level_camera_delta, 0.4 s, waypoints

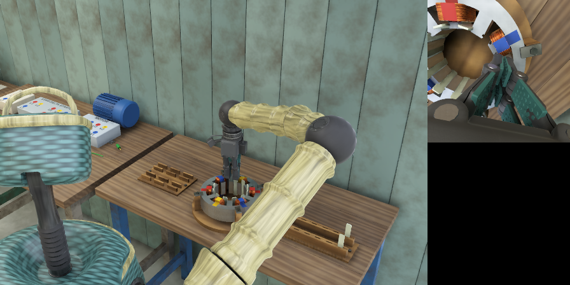R 54 903 1359, 0 100 -1, 33 0 94, 1. Camera 1007, 0 50 87, 100 1 0

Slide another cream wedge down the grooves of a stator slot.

R500500500500500500515
